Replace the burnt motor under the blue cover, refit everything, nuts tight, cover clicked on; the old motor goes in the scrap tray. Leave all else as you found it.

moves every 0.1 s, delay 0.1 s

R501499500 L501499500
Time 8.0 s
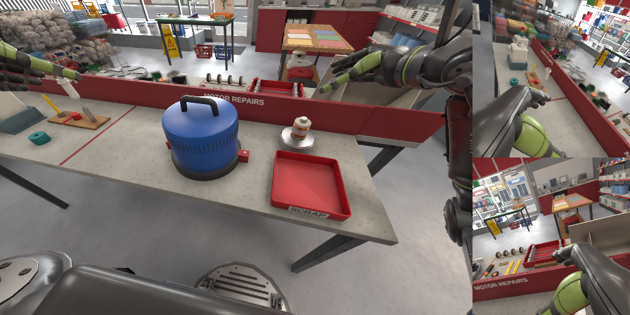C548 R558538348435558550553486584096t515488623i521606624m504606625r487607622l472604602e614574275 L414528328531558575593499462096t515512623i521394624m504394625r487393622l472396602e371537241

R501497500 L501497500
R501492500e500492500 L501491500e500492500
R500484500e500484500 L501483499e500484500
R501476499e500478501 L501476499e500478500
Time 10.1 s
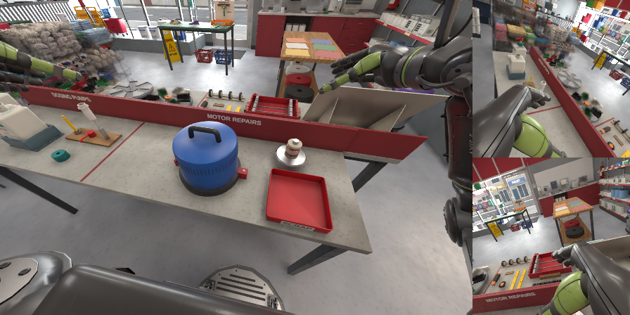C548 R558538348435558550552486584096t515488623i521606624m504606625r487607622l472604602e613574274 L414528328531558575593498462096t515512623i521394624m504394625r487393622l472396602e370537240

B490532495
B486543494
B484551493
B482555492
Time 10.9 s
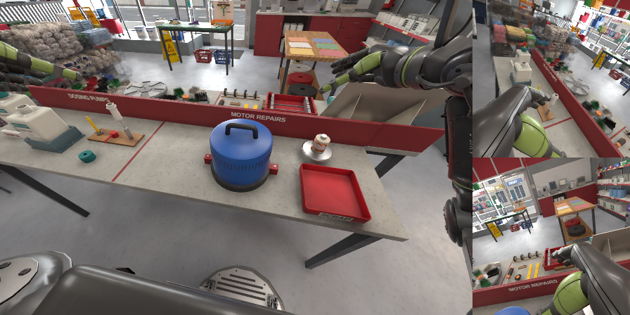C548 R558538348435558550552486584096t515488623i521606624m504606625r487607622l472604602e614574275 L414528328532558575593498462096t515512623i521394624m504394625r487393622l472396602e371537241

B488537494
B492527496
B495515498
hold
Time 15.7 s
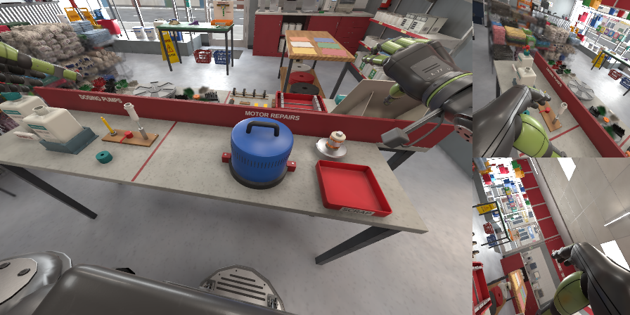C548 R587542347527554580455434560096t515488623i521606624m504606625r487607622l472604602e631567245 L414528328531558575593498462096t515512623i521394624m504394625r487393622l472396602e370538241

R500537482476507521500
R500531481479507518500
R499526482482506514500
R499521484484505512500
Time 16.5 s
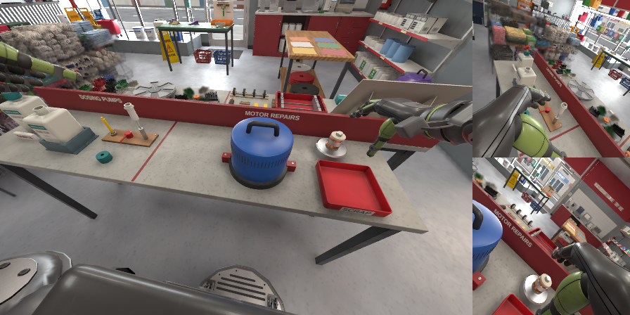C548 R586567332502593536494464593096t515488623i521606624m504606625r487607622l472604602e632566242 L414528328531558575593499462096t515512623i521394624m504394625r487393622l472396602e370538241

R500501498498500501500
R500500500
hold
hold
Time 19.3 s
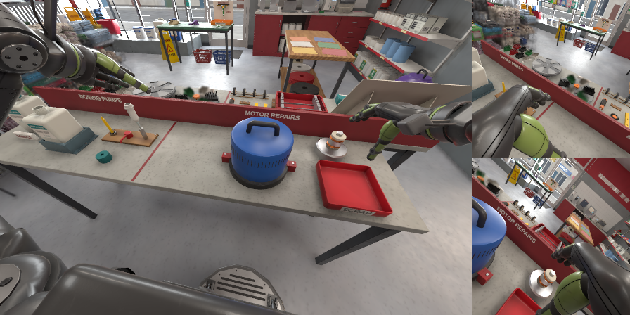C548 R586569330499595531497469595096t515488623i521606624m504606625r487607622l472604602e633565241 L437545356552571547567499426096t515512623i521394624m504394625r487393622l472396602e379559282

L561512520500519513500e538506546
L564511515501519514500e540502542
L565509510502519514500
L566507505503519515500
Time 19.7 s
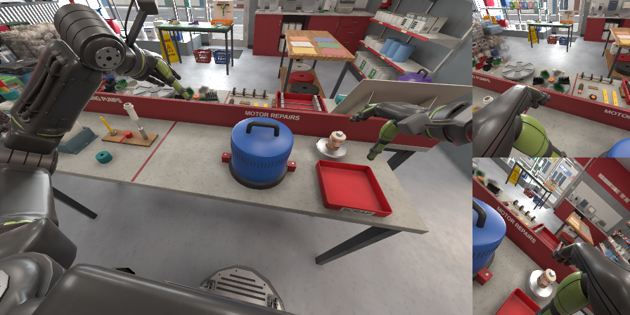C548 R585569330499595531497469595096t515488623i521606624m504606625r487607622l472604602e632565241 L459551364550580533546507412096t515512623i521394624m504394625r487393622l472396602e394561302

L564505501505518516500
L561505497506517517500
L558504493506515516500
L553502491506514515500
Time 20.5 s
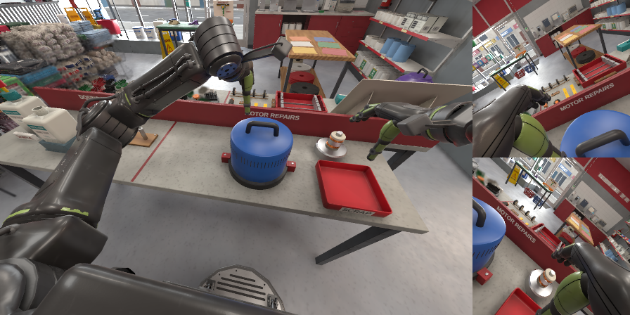C548 R585569330499595531497469595096t515488623i521606624m504606625r487607622l472604602e632565241 L511557362519594527489530405096t515512623i521394624m504394625r487393622l472396602e431555321

L520500492505506507500
L514499493504504505500
L508499496502503503500
hold
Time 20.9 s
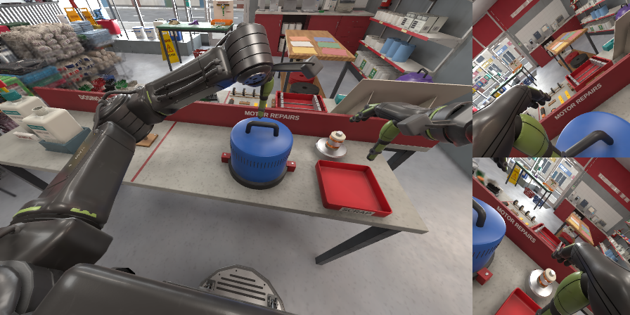C548 R585569330499595531497469595096t515488623i521606624m504606625r487607622l472604602e632565241 L521557359510594533476534409096t515512623i521394624m504394625r487393622l472396602e439552322

L499499499500500500500
hold
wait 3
L498499499
L497498498
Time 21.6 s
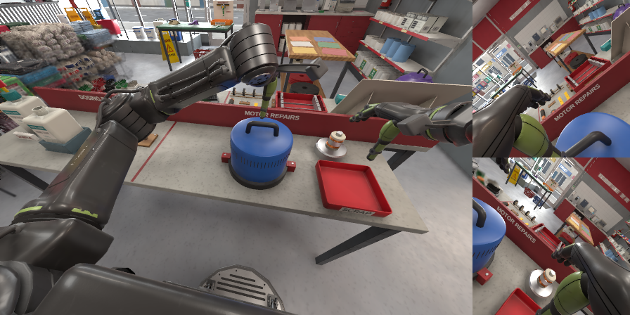C548 R585569330499595531497469595096t515488623i521606624m504606625r487607622l472604602e632565241 L522557359509594533474534410096t515512623i521394624m504394625r487393622l472396602e440551323

hold
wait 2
L499500499t500491501i500509501m500509500r500510500l500507504
L499501499t500489501i500512501m500512500r500512500l500509505
L499502499t500487501i500513501m500512500r500512500l501509504
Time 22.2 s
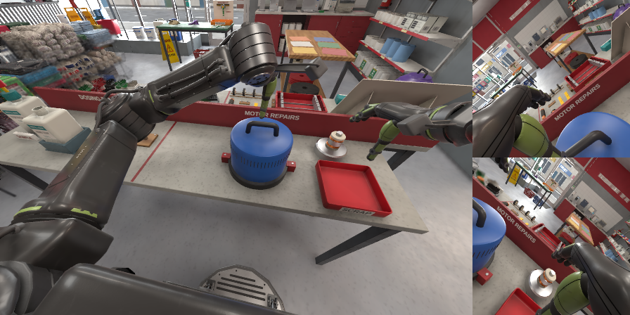C548 R585569330499595531497469595096t515488623i521606624m504606625r487607622l472604602e632565241 L522557359509594533474534410096t515512623i521395624m504394625r487393622l472396602e440551323

L499501498t500488500i500511500m500512500r500512500l501510504
L499502498t500488500i500511500m500512500r500512500l500508503
L499502498t500488500i500510500m500512500r500512500l500516502
L498502498t500488500i500511500m500512500r500512500l500512500
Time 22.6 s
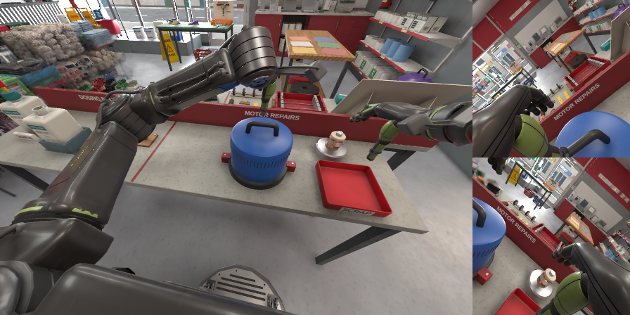C548 R585569330499595531497469595096t515488623i521606624m504606625r487607622l472604602e632565241 L522558359509594533475534410065t515493624i521414626m504413625r488413622l472410609e440552323

L498502498t500489500i500512500m500512500r500512500l500509499
L499503498t500491500i500505500m500505500r500505500l500502499
L499504498t500498500i500505500m500505500r500504500l500504500
L499504498t500498500l500503500
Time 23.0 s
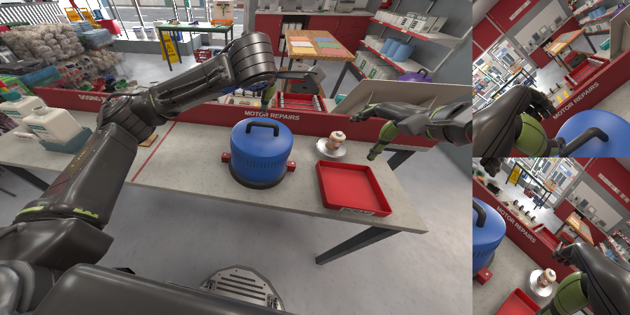C548 R585569330499595531497469595096t515488623i521606624m504606625r487607622l472604602e632565241 L522559358509594533475534410040t515481625i521426626m504426625r488426622l472423609e440553323

L499504498t500498499i500505499
L499503498t500500499i500501500
L499503498t500499500
L499503498
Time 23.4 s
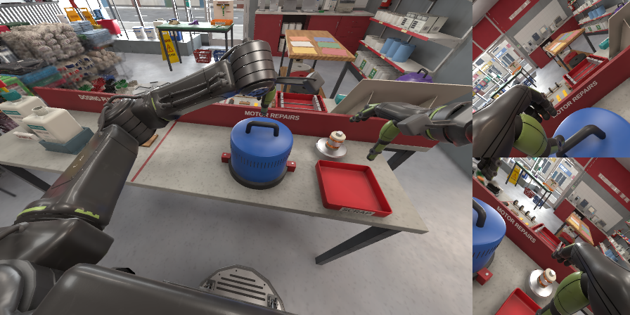C548 R585569330499595531497469595096t515488623i521606624m504606625r487607622l472604602e632565241 L522562358509594533474534410033t515478624i521430625m504429625r488428622l472426609e440554323

L499503498
L499502498
L499501498
L499501498
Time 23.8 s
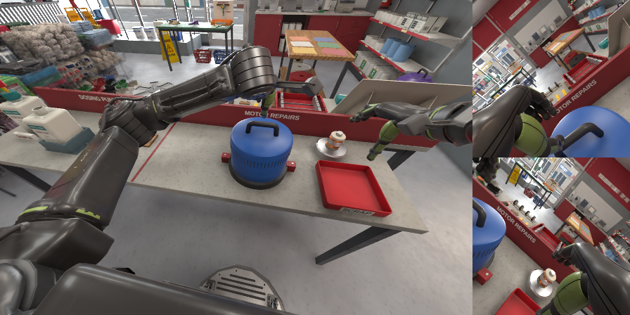C548 R585569330499595531497469595096t515488623i521606624m504606625r487607622l472604602e632565241 L522563357509594533474534410033t515478624i521429626m504429625r488428622l472426609e440555322

L499501498
L499501499
L499501499
hold
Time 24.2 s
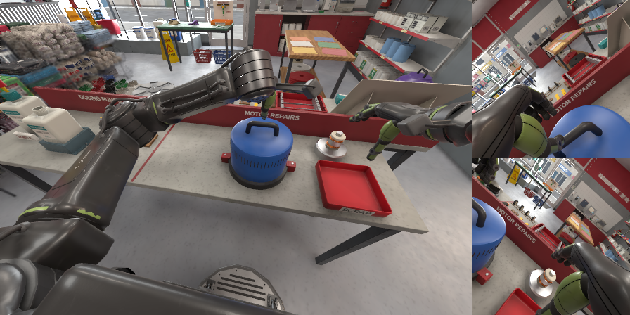C548 R585569330499595531497469595096t515488623i521606624m504606625r487607622l472604602e632565241 L522564357509594533474534410033t515478624i521429626m504429625r488428622l472426609e440556322

hold
hold
L498508501
L499517504
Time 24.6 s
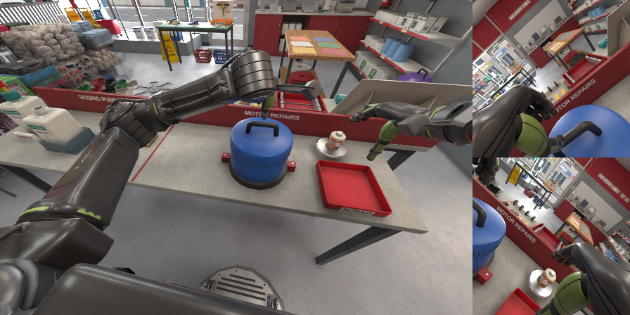C548 R585569330499595531497469595096t515488623i521606624m504606625r487607622l472604602e632565241 L522565357509594533474534410033t515477624i521429626m504429625r488428622l472426609e440556322

L499524506
L499527506
L499525505e496513498
L500522504e496508499
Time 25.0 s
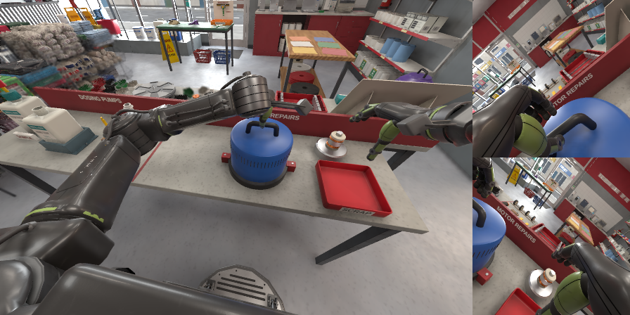C548 R585569330499595531497469595096t515488623i521606624m504606625r487607622l472604602e632565241 L522574359509594533474534410033t515477624i521429626m504429625r488428622l472426609e438562322

L500518503e498508499
L499516502
L499508500
hold
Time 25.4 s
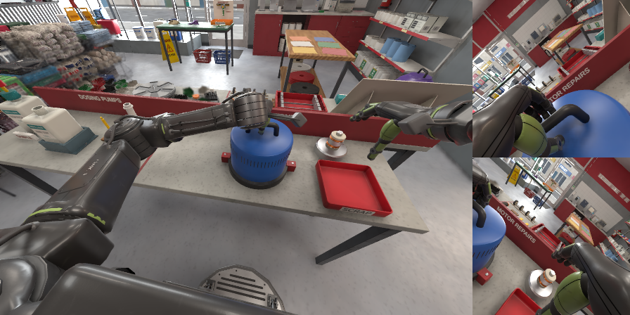C548 R585569330499595531497469595096t515488623i521606624m504606625r487607622l472604602e632565241 L522583361509594533474534410033t515477624i521429626m504429625r488428622l472426609e437566321

L499499499
hold
Lt500495500i500506500m500505500r500505500l500505500
hold
Li500507500m500505500r500505500l500505500
Lt500496500i500507500m500505500r500505500l500505500
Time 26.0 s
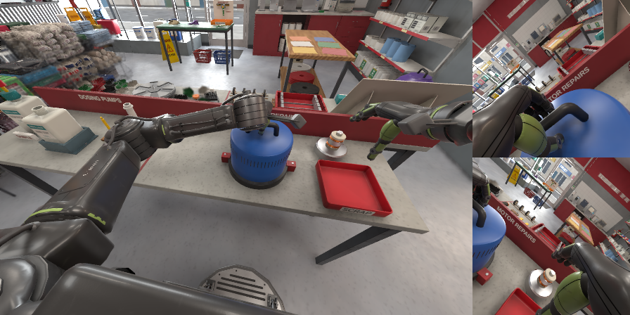C548 R585569330499595531497469595096t515488623i521606624m504606625r487607622l472604602e632565241 L522584361509594533474534410026t515474624i521433626m504433625r488432622l472430609e437566321

Lt500496500i500507500m500505500r500505500l500505500
Lt500496500i500507500m500505500r500505500l500505500
Lt500496500i500507500m500505500r500505500l500505500
Lt499496500i500507500m500505500r500505500l500505500
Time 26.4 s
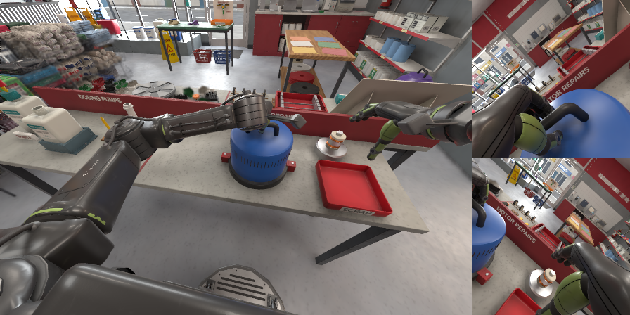C548 R585569330499595531497469595096t515488623i521606624m504606625r487607622l472604602e632565241 L522584361509594533474534410014t515470624i521442626m504438625r488438622l472436609e437566321

Lt499496500i500506499m500505500r500505500l500505500
Lt500496500i500503499m500506500r500505500l500505500
Lt500495500m500506500r500506500l500505500
Lt500495500r500505500l501505500
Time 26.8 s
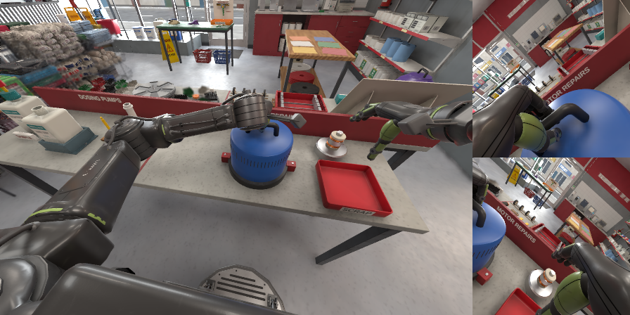C548 R585569330499595531497469595096t515488623i521606624m504606625r487607622l472604602e632565241 L522584361509594533475534410005t515465624i521446627m504444626r488443622l472441609e437566321

Lt500495500
Lt501494498i499506498m500502499r500506500l500506500
Lt502480491i499514494m500505497l500502499
Lt504468483i498521490m501509495l501503499
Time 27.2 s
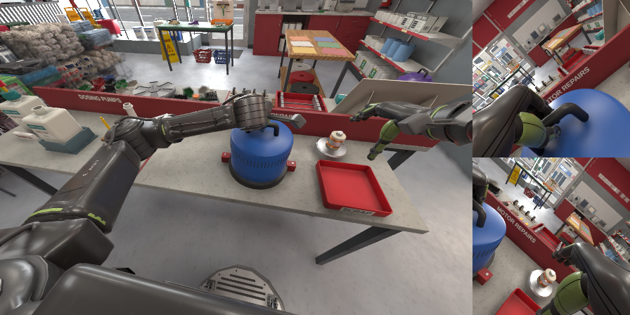C548 R585569330499595531497469595096t515488623i521606624m504606625r487607622l472604602e632565241 L522584361509594533474534410000t515462625i521446626m504449625r487449622l472446610e437566321

Lt505465480i498522489m501509495l502504499
Lt504468482m500507496l502504499
Lt504469483
L500496499m500505497l502505498
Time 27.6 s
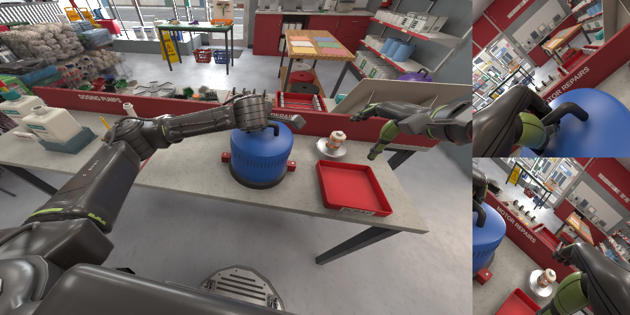C548 R585569330499595531497469595096t515488623i521606624m504606625r487607622l472604602e632565241 L522584361509594533474534410000t516457622i521449625m505454623r487453622l472447610e437566321

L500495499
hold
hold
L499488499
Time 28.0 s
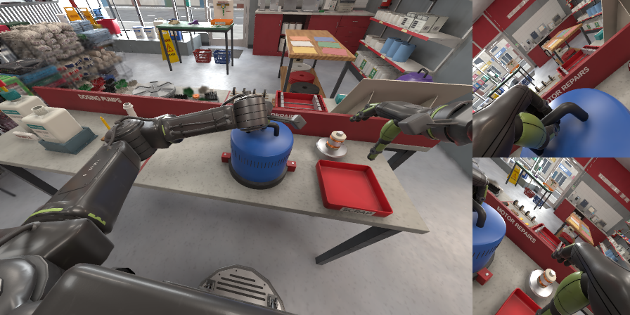C548 R585569330499595531497469595096t515488623i521606624m504606625r487607622l472604602e632565241 L523584361509594533474534410000t516457623i521449625m504455622r487453622l471447610e437566321

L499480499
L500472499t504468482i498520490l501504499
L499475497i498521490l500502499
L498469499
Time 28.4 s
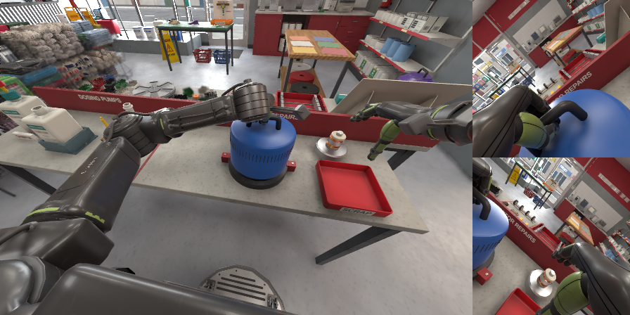C548 R585569330499595531497469595096t515488623i521606624m504606625r487607622l472604602e632565241 L523577361509594533474535410000t516455622i521448625m504455622r488453622l472449609e438563322

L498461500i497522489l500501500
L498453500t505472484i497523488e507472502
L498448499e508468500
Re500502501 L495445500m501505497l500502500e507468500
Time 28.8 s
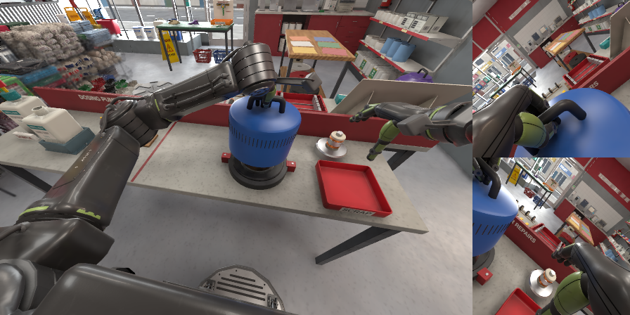C548 R585569330499595531497469595096t515488623i521606624m504606625r487607622l472604602e632565241 L523560361509594533474534410000t515453621i522449625m504455622r488453622l472450609e440555322

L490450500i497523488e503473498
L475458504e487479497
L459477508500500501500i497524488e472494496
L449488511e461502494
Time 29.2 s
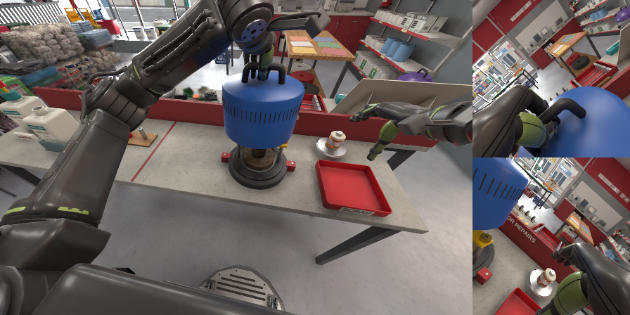C548 R585569330499595531497469595096t515488623i521606624m504606625r487607622l472604602e631565241 L515542363509594533474534410000t516454621i521448626m506455622r488453622l472451609e439543322

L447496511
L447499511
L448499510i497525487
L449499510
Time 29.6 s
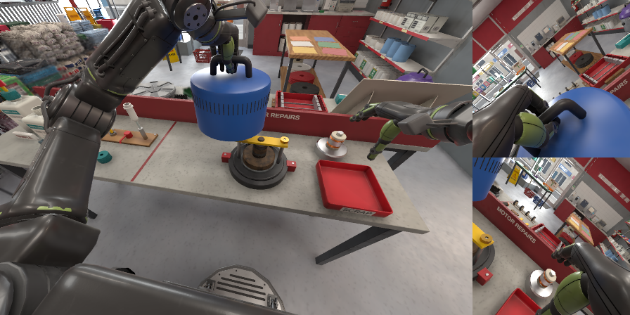C548 R585569330499595531497469595096t515488623i521606624m504606625r487607622l472604602e632565241 L493540367509594533474534410000t516454622i521448626m506455622r488453622l472451609e422546318

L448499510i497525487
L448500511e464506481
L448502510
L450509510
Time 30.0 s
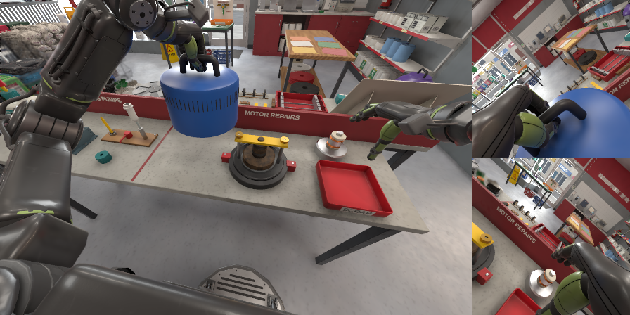C548 R585569330499595531497469595096t515488623i521606624m504606625r487607622l472604602e632565241 L474541372509594533474534410000t516454622i522448626m506455622r488453622l472451609e406550311

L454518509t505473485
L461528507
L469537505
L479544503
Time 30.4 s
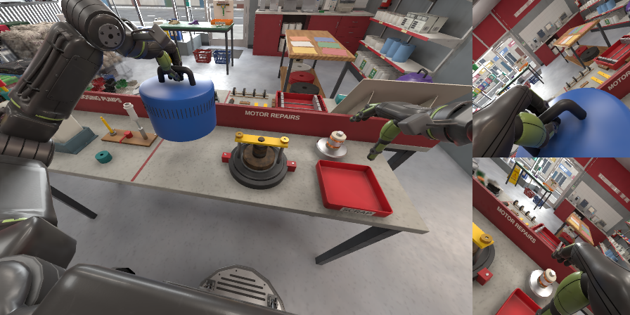C548 R585569330499595531497469595096t515488623i521606624m504606625r487607622l472604602e632565241 L454549376509594533474534410000t516454622i522448626m506455622r488453622l472451609e393556301

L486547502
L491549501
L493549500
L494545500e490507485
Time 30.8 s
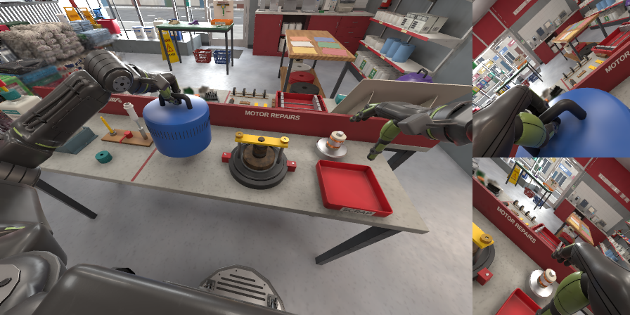C548 R585569330499595531497469595096t515488623i521606624m504606625r487607622l472604602e632565241 L447573378509594533474534410000t516454622i522448626m506455622r488453622l472451609e386564291

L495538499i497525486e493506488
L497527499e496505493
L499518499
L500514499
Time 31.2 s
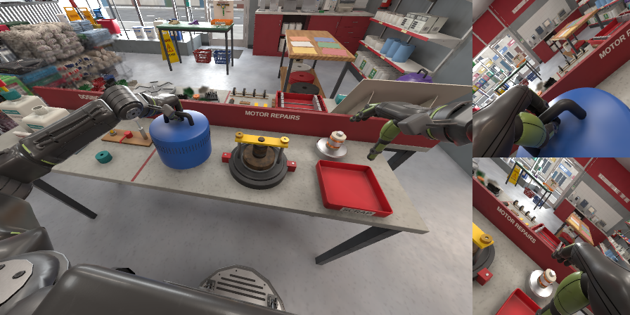C548 R585569330499595531497469595096t515488623i521606624m504606625r487607622l472604602e633565241 L445587378509594533474534410000t516454622i521449626m506455622r488453622l472451609e382567286

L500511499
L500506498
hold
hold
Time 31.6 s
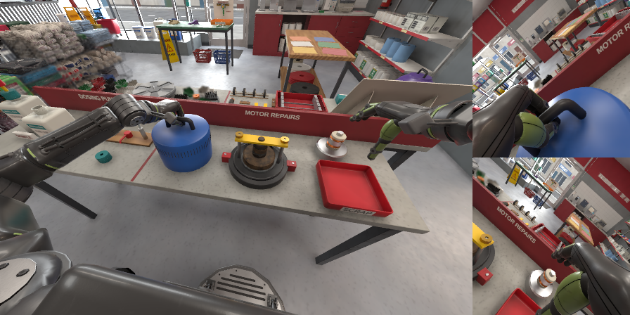C548 R585568330499595531497469595096t515488623i521606624m504606625r487607622l472604602e632565241 L445593378509594533474534410000t516454622i521448625m506455622r488453622l472451609e382568285

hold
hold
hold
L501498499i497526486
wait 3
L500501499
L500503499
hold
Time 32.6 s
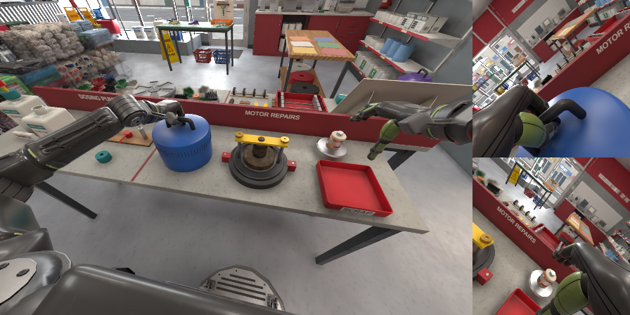C548 R585569330499595531497469595096t515488623i521606624m504606625r487607622l472604602e632565241 L445593378509594533474534410000t516454622i522449626m506455622r488453622l472451609e382568285

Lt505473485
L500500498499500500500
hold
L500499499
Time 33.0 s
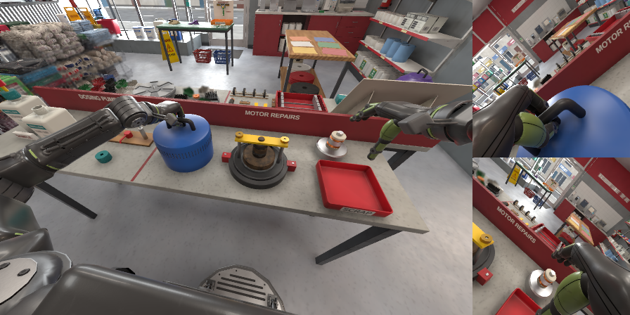C548 R585569330499595531497469595096t515488623i521606624m504606625r487607622l472604602e632565241 L445594378509594533474534410000t516454622i522449626m506455622r488453622l472451609e382568285

L500498499
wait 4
Li497526485
Lt505474486
Lt505475485i497525486m499504498
Lt504476486i498523487
L500499499t502490494i499510496m499501500
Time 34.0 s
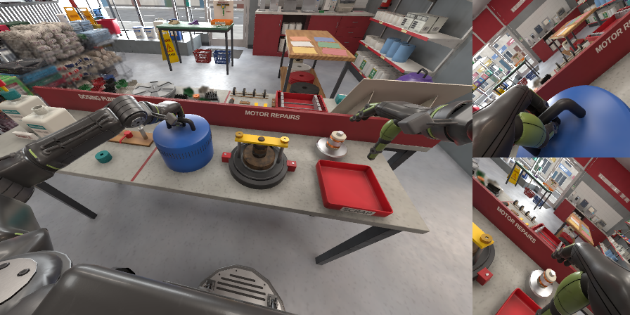C548 R585569330499595531497469595096t515488623i521606624m504606625r487607622l472604602e632565241 L445594378509594533474534410000t516454622i521449625m505455622r488453622l472451609e382568285

Lt500503499i501497501m500499500l500499500
Lt499506499i502494501m500496501r500497500l499497500
Lt499507500i501493501m500494501r500495500l499495500
Lt498516501i501486501m501484503r500486501l500484500
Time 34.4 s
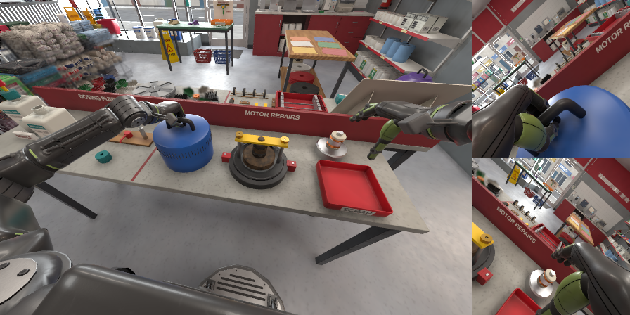C548 R585569330499595531497469595096t515488623i521606624m504606625r487607622l472604602e632565241 L445594378509594533474534410000t516457620i523445626m504454622r488452622l472449609e382568285

Lt498522502i500482500m500480503r499477500l500478500
Lt499521503i499486500m500481502r500480500
Lt499520504i499493499m499487501r500488499l500490500
Lt500518504i499498499l501496500
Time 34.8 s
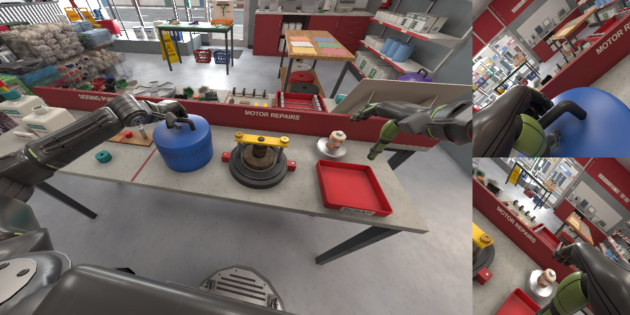C548 R585569330499595531497469595096t515488623i521606624m504606625r487607622l472604602e632565242 L445593378509594533474534410026t515470621i522427627m504432625r487429622l472428609e382568286

Lt500518503i499500499
Lt501518503
Lt501516503
L499502497i500501500
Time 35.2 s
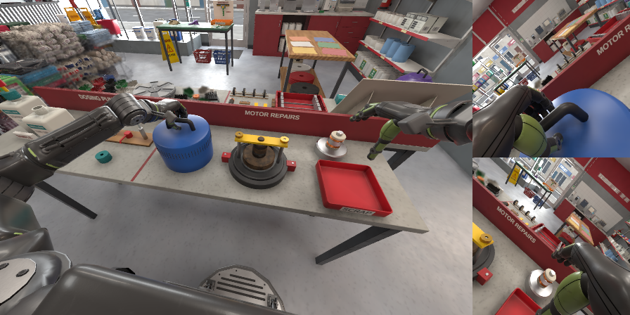C548 R585569330499595531497469595096t515488623i521606624m504606625r487607622l472604602e632565242 L445592379509594533474535410032t515475623i521427626m504428626r487427622l473425610e382568286

L499496496t501515503
L500489495t501513502
L500484494500501500500t501509501
L502479493500503500500t500497500
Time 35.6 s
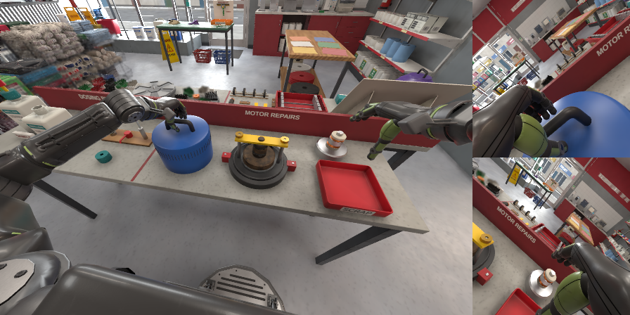C548 R585569330499595531497469595096t515488623i521606624m504606625r487607622l472604602e632565241 L445589377509594532474533409045t516488626i521427626m504428626r487427622l473425610e382567286

L506476490498506501500t499492499
L511473487497510502500t499491499
L516471486496513502500t499494499
L515474486496513502500
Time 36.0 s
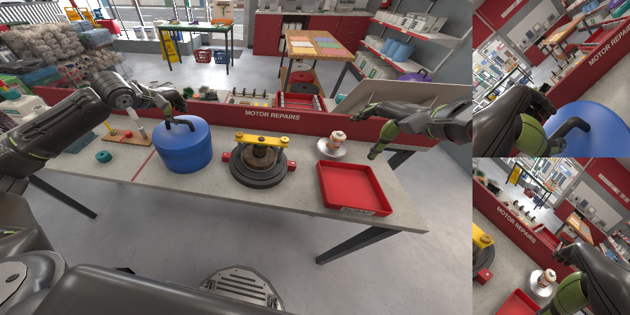C548 R585568330499595531497469595096t515488623i521606624m504606625r487607622l472604602e632565242 L449579373511595528463530412038t515481625i521428626m504428626r487427622l473425610e382565287

L512479489497510501500
L506487493498506500500
L502494496499503500500
hold
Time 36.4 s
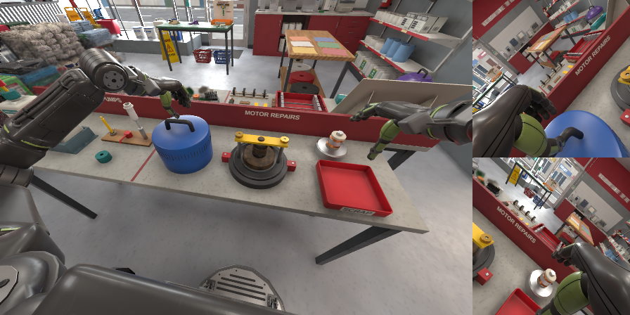C548 R585569330499595531497469595096t515488623i521606624m504606625r487607622l472604602e632565241 L453572369513596523452526416036t515479625i521428626m504428626r487427622l473425610e384562290

L500499499
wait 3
L500500500
hold
hold
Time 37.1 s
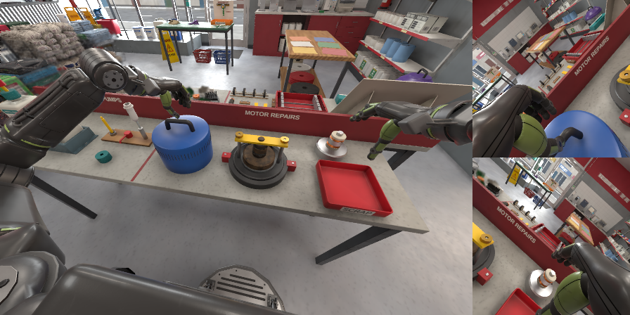C548 R585569330499595531497469595096t515488623i521606624m504606625r487607622l472604602e632565241 L453572369513597523452526416036t515479625i521428626m504428626r487427622l473425610e384562290

hold
Lt500501500i499498500m500501499
Lt500508501i498489502m501512492r501506497l500502499
Lt500520501i496477501m501522477r501522485l503517495
Lt500528499i495472498m502526460r502532464l506533478
Lt500525497i496479496m502514462r502523456l506531461
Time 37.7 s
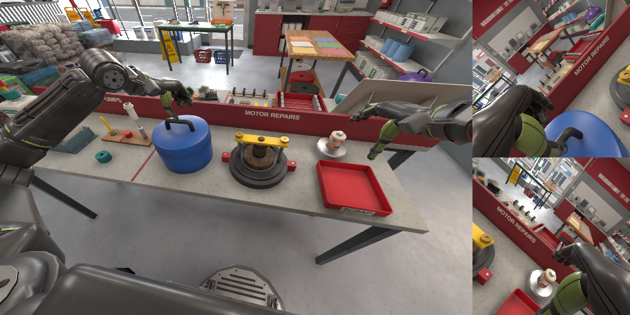C548 R585569330499595531497469595096t515488623i521606624m504606625r487607622l472604602e632565241 L453572369513597523452526416044t515488626i519415628m504441616r488437617l473431608e384562290

Lm501504477r501510466l502517461
Lm500502492l501504476
Lm500501495l500500489
Lm500501496r501500498
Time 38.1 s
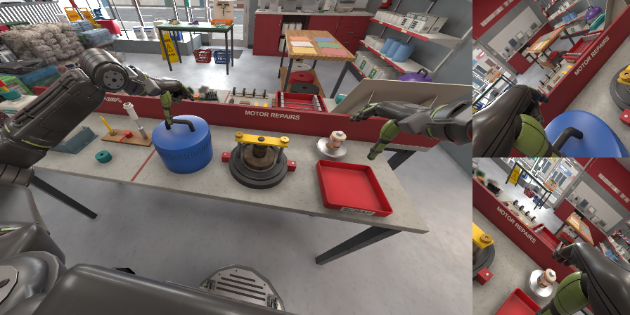C548 R585569330499595531497469595096t515488623i521606624m504606625r487607622l472604602e632565241 L453572369513597523452526416071t515512623i515395624m506456578r490461571l479462564e384562290

Lr501500498l500499497
Ri499500500m500495500r500499500 Lr500500498
Ri497500500m500471496r500482501l500495503 Lr500499497
Ri496500500m501447477r501452490l503467506
